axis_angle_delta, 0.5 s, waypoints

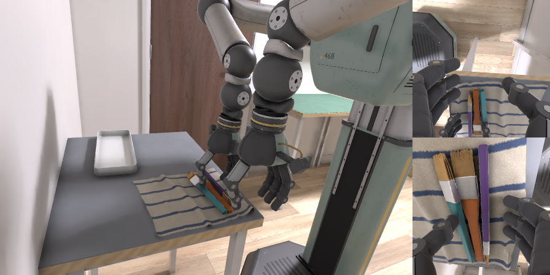R 476 -14 30, 12 1 -99, -99 -7 -12, 58, tips 0 -39 145, 23 36 147, 0 37 146, -23 37 147. L 490 178 102, 0 0 -100, 100 1 0, 55, tips 0 37 145, 23 -36 146, 0 -36 146, -23 -36 146. Base. Camera 754 513 380, -38 -85 -36, -92 38 9

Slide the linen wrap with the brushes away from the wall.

right position: 0.6 0.0 -1.0; rotation: 0.50 0.86 0.08 0.3; gripper: 5.8; thumb: 0.0 0.0 0.0; index: 0.0 0.0 0.0; middle: 0.0 0.0 0.0; ring: 0.0 0.0 0.0
left position: 0.0 0.0 0.0; rotation: 0.49 0.87 0.08 0.3; gripper: 5.6; thumb: 0.0 0.0 0.0; index: 0.0 -0.1 0.0; middle: 0.0 -0.1 0.0; ring: 0.0 -0.1 0.0
base: 0.0 -0.1 0.0
